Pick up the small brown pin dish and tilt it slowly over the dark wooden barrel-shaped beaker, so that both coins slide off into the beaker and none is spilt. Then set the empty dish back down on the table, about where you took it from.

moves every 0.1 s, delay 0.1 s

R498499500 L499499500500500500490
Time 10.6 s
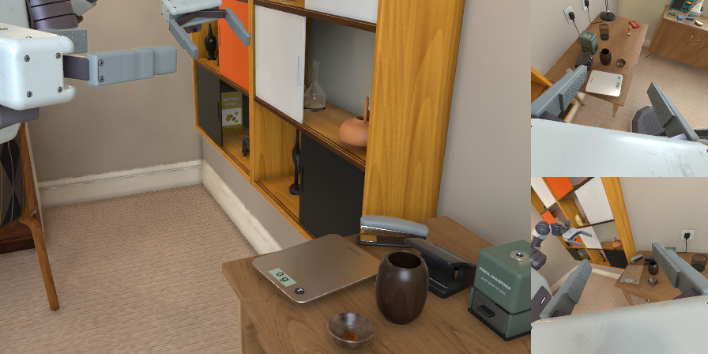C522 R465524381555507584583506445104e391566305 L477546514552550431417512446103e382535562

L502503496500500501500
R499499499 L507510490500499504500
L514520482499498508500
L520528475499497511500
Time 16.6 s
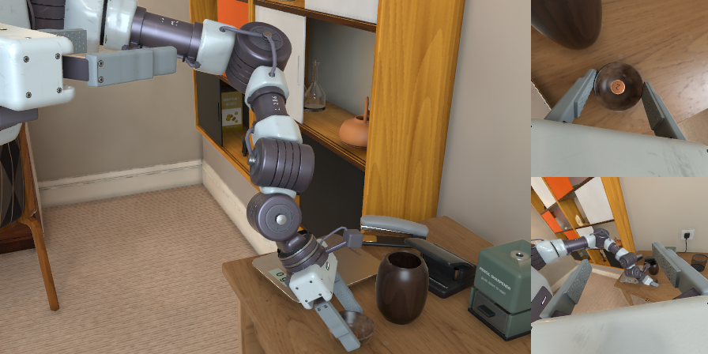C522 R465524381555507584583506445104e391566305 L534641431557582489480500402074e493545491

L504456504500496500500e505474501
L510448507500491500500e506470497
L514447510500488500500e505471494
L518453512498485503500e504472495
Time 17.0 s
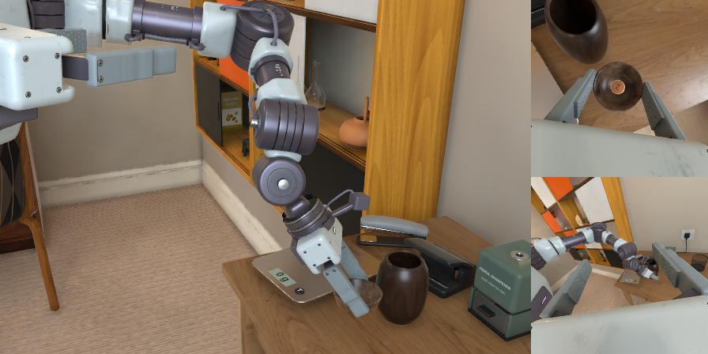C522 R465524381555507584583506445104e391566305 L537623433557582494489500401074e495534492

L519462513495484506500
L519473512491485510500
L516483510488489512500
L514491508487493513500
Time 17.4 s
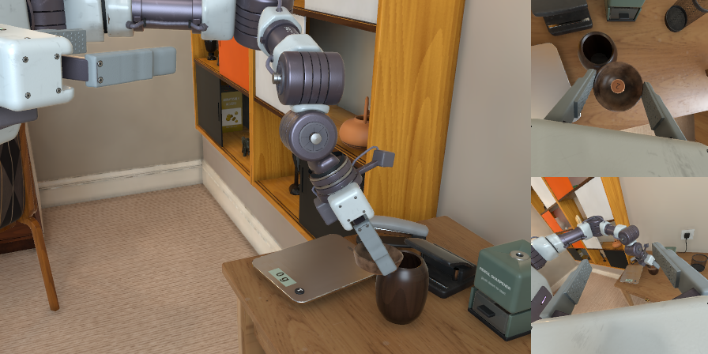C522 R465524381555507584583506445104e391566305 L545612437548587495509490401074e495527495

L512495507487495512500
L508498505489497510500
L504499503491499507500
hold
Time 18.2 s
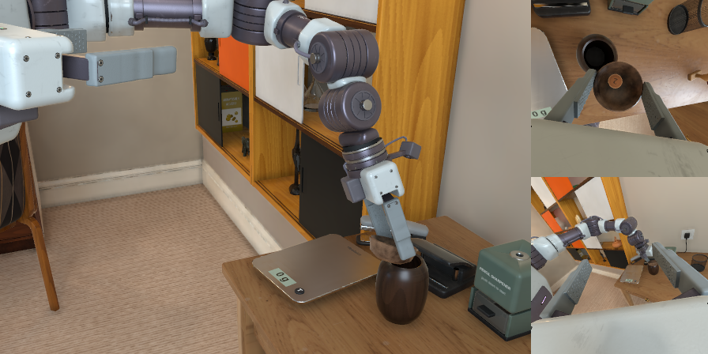C522 R465524381555507584583506445104e391566305 L549611439535592482516476404074e493528501

L499498500496499503500
L500498500493497506500
L501497501489495508500
L501497500487495509500
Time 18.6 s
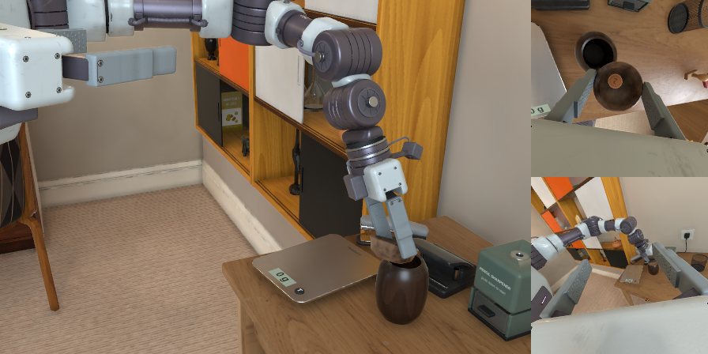C522 R465524381555507584583506445104e391566305 L549611439530593476521469407074e493528503

L501497500486494510500
L502498501486494511500
L502498501485494510500
L502498501485494510500
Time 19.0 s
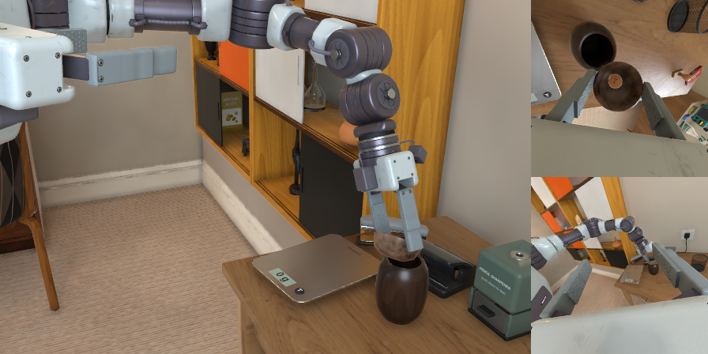C522 R465524381555507584583506445104e391566305 L550611439519590461533456416074e492531506

L502498502485494510500
L502497502485494509500
L502498502484494509500
L501498502484494508500
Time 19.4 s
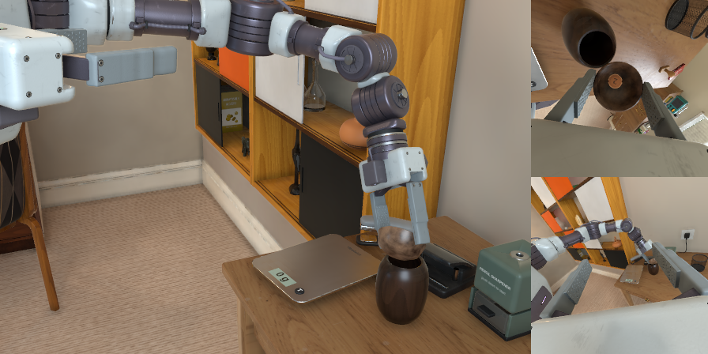C522 R465524381555507584583506445104e391566305 L551610439511582445546446429074e490535509

L502498502484494508500
L501498502485494508500
L502497502485494507500
L501497502486495506500
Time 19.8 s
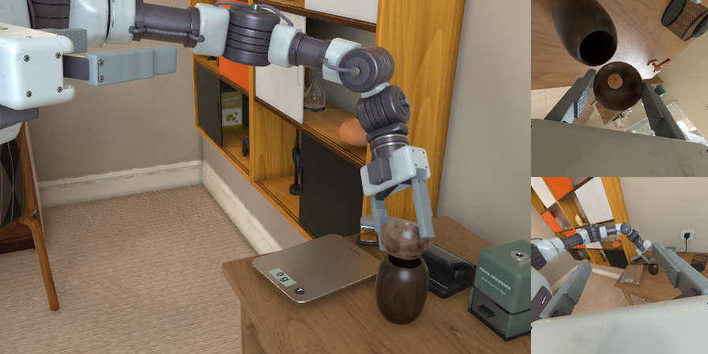C522 R465524381555507584583506445104e391566305 L553610440508570429557439446074e489540510

L501498503486495506500
L501498503486495506500
L501498503487495505500
L501497502488496504500
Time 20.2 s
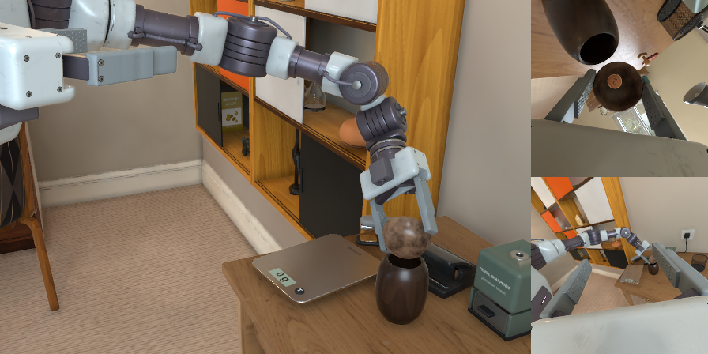C522 R465524381555507584583506445104e391566305 L554610441508557418566435461074e487545511

L500497502488496504500
L500497502488496504500
L500497503489496504500
L500497502489496504500
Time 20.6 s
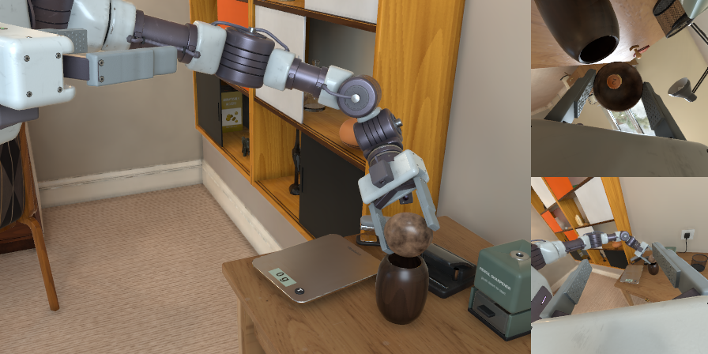C522 R465524381555507584583506445104e391566305 L555609442510544411571434475074e486550511

L499498502489496503500
L499497502488496503500
L499498503489496503500
L500498503489496503500
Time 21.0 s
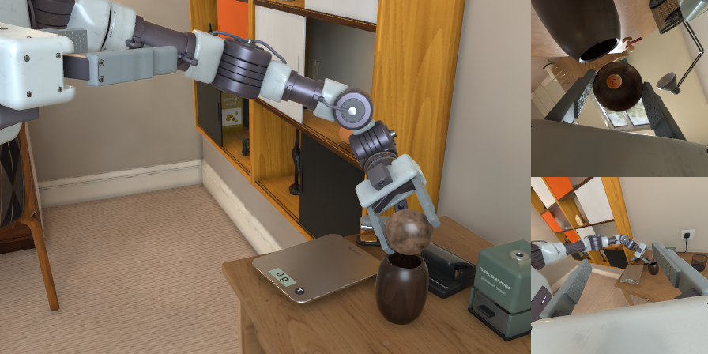C522 R465524381555507584583506445104e391566305 L555608443513531406575435489074e484555510

L500498502490496502500
L499497502491497502500
L498498501e497507498
L498498500498499500500e499504499
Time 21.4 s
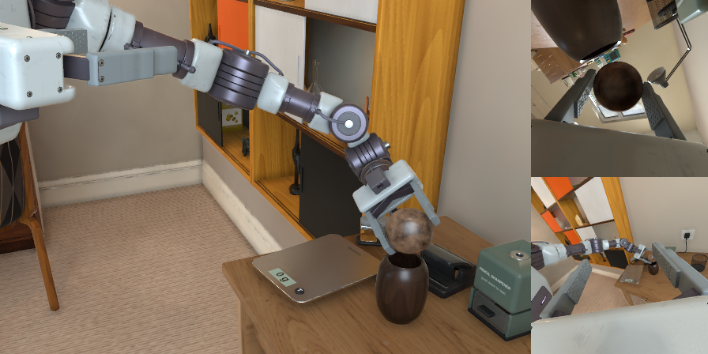C522 R465524381555507584583506445104e391566305 L556608444516521404577436499074e483559509

Le500502498
hold
hold
hold
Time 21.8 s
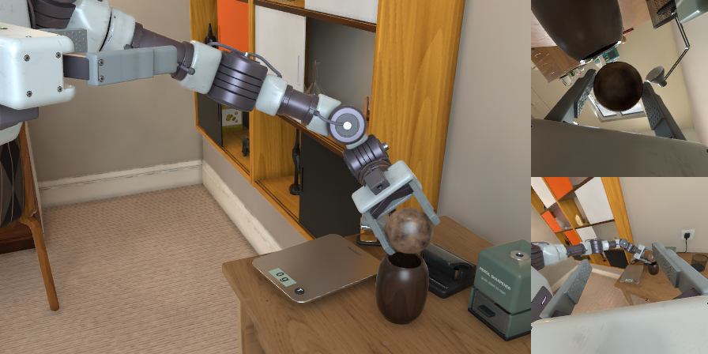C522 R465524381555507584583506445104e391566305 L556608444516521404577436499074e483560510

hold
hold
L497498499
hold
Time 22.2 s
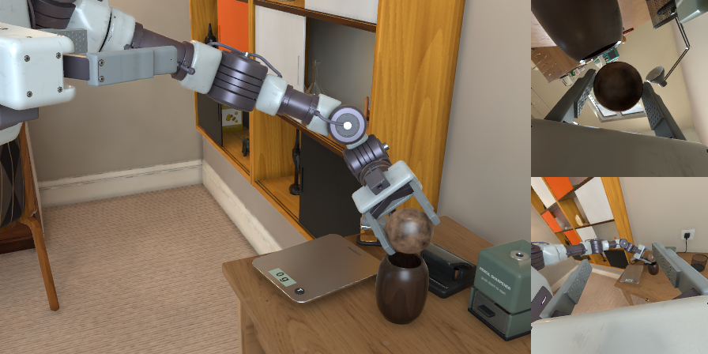C522 R465524381555507584583506445104e391566305 L556608444516521404577436499074e483560510

L497498500
hold
hold
hold
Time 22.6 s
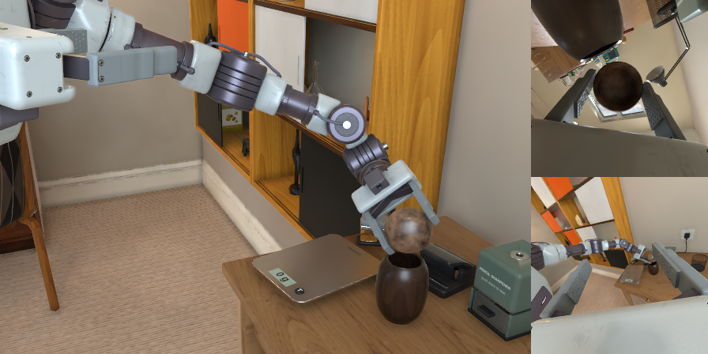C522 R465524381555507584583506445104e391566305 L556608444516521404577436499074e482560510

L497498498504502499500
L496497496509505498500
L494495494514507496500
L493495493516508495500
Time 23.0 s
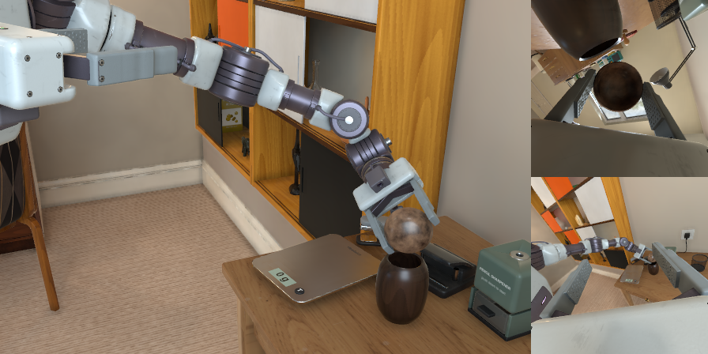C522 R465524381555507584583506445104e391566305 L555608443512530405575435489074e484556511

L491494493517509494500
L490494493518509494500
L489496493518509494500
L488498493517509493500
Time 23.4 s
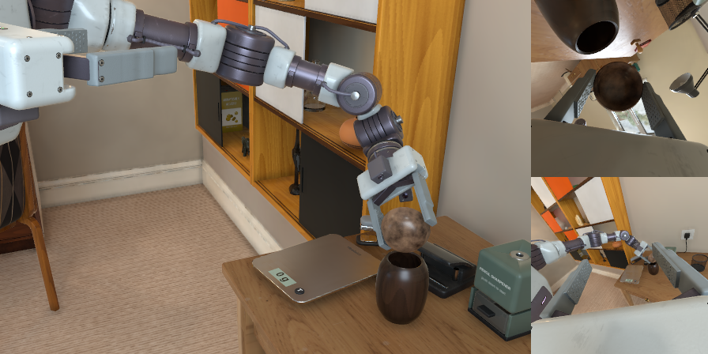C522 R465524381555507584583506445104e391566305 L552606440505551414567434465074e487546512

L487500492517509492500
L487501492517509492500
L487503493517509491500
L488503494516509491500
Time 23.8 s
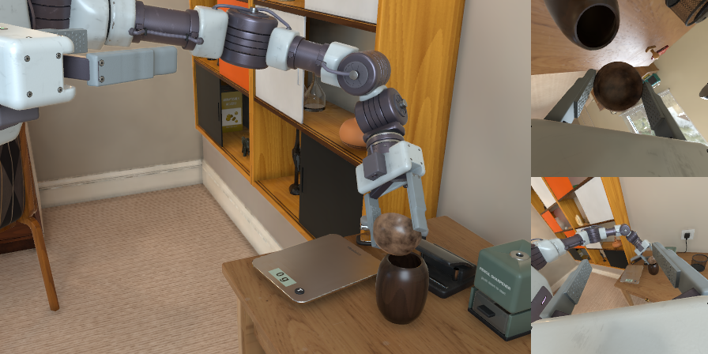C522 R465524381555507584583506445104e391566305 L548607438502568427554438443074e488539512

L487504494516509490500
L487504495516508490500
L488506495515508489500
L488507495515508489500
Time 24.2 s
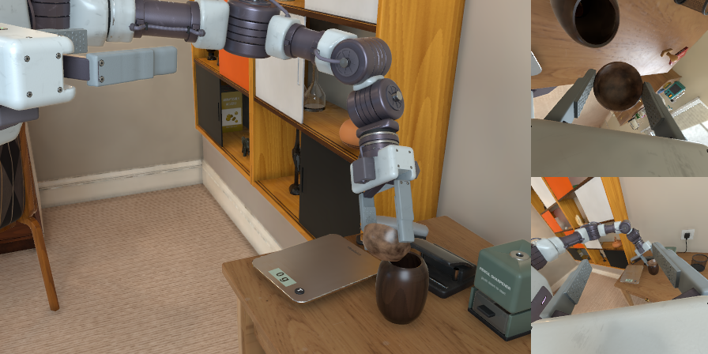C522 R465524381555507584583506445104e391566305 L543609436505582443539445426074e489535511

L489508495514509488500
L489509496515509488500e504492490
L490511497514509488500e505493489
L490511497514508487500
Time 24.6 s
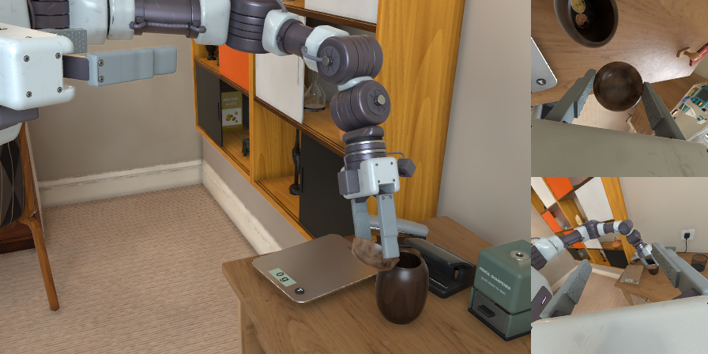C522 R465524381555507584583506445104e391566305 L540613434513590458521456412074e491532508

L491513497513508487500
L491513497513508486500
L492516498513508486500
L493516497512508486500
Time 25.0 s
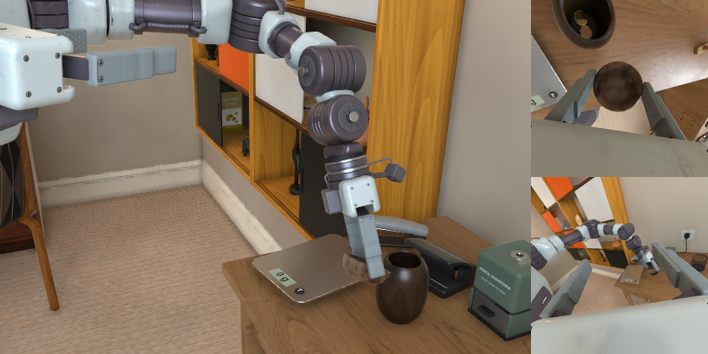C522 R465524381555507584583506445104e391566305 L537619433526592472504470405074e492532504

L494517497512508485500
L495517497512508485500
L495519498511508484500
L495521498510507484500
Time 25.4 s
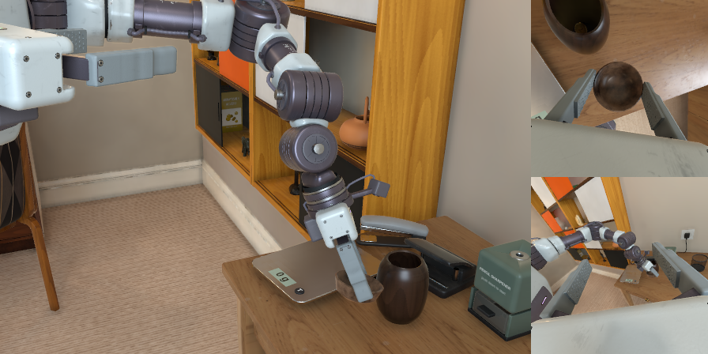C522 R465524381555507584583506445104e391566305 L535626432542589483489486402074e493536499

L495525498509506485500
L496529497508505487500
L497530498505504492500
L497529499502502496500
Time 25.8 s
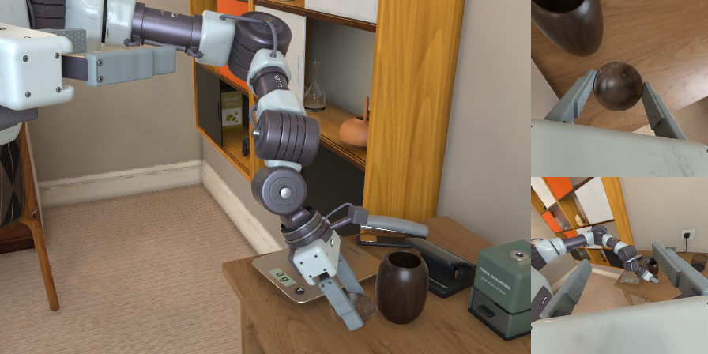C522 R465524381555507584583506445104e391566305 L534637430556582489481499402074e493544493

L498521500
L498515501e499507493
L499506501e500502495
L499502500
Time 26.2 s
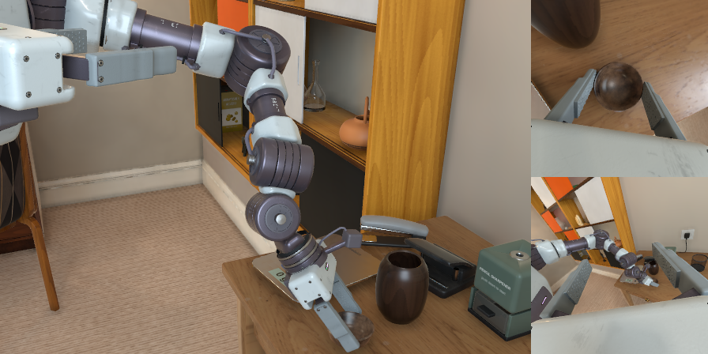C522 R465524381555507584583506445104e391566305 L533644430557582488480500402074e492548491

hold
hold
hold
hold
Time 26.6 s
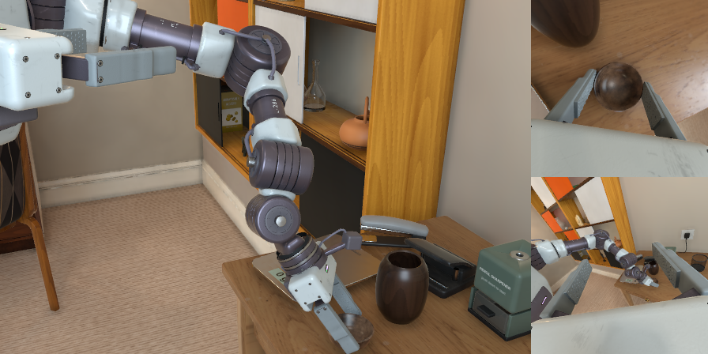C522 R465524381555507584583506445104e391566305 L533644430556582488480500402074e492548491

hold
L500499501
hold
hold
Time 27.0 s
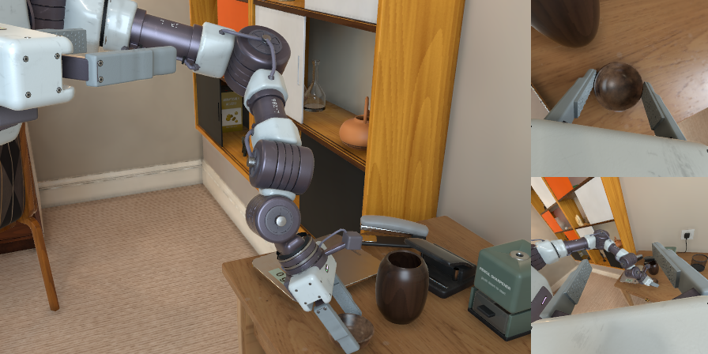C522 R465524381555507584583506445104e391566305 L534644430556582488480500402074e492548491

hold
L499499501500500500513
hold
hold
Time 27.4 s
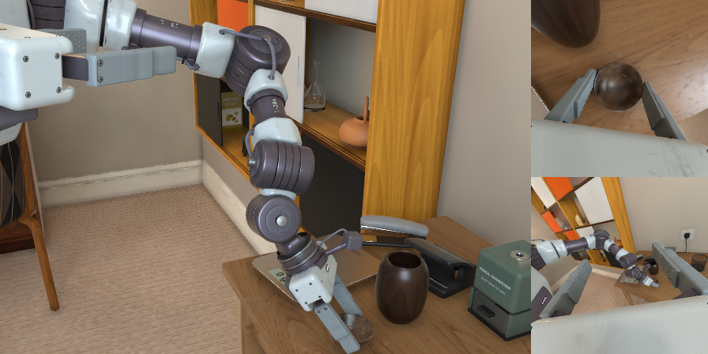C522 R465524381555507584583506445104e391566305 L534644430556582488480500402074e492548491

hold
hold
hold
L499498501
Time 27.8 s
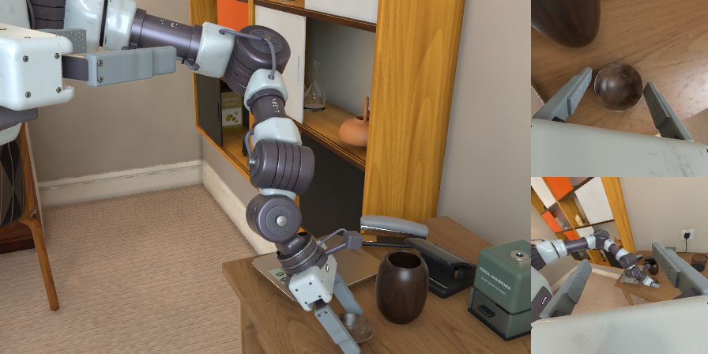C522 R465524381555507584583506445104e391566305 L534644430556582488480500402087e492548491

L495489502
L491478502
L485464503
L482456504
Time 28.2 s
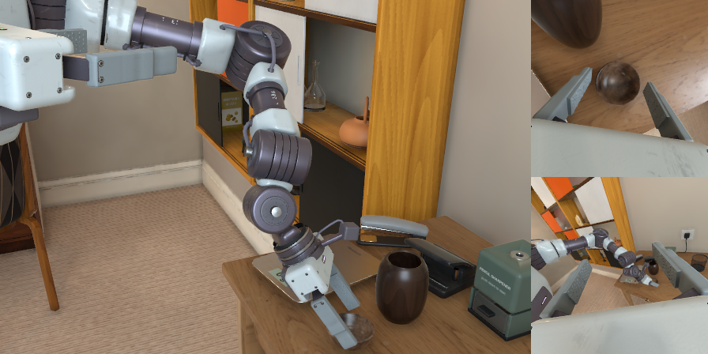C522 R465524381555507584583506445104e391566305 L531637431556582488480500402087e493544494

L481451504
L483451504
L486457503
L490466502e503475493
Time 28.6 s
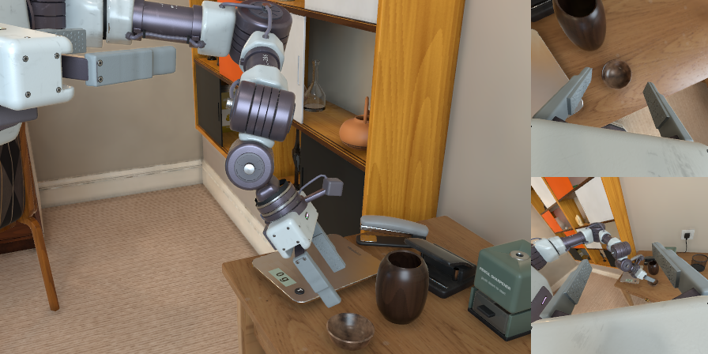C522 R465524381554507584583506445104e391566305 L524619432557581488480499402087e494534496

L494481502e502484495
L497491501
hold
hold
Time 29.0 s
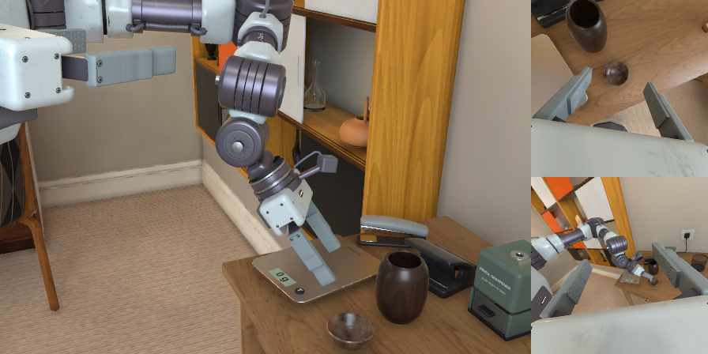C522 R465524381555507584583506445104e391566305 L523614433556582488480500402087e495530495

hold
hold
hold
hold
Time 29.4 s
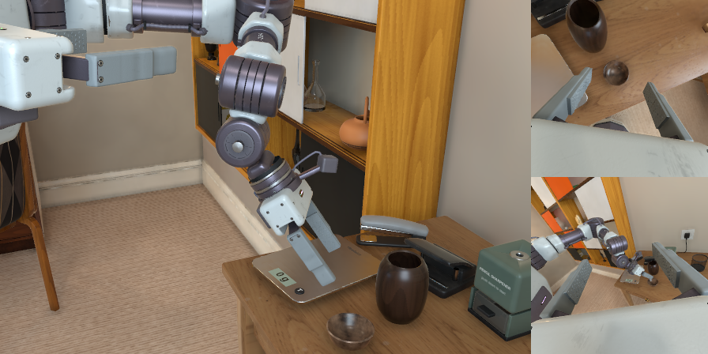C522 R465524381555507584583506445104e391566305 L523614433556582488480500402087e495530494

hold
hold
hold
hold
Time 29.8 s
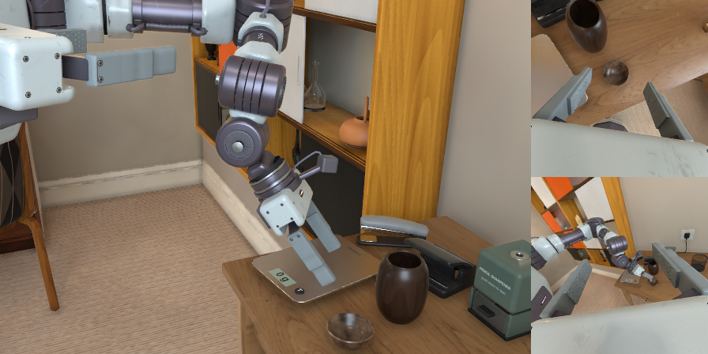C522 R465524381555507584583506445104e391566305 L523614433556582488480500402087e495530494

hold
hold
hold
hold
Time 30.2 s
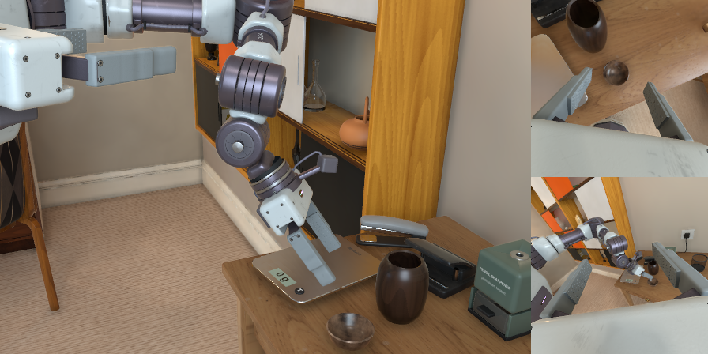C522 R465524381555507584583506445104e391566305 L523614433556582488480500402087e495530494

done
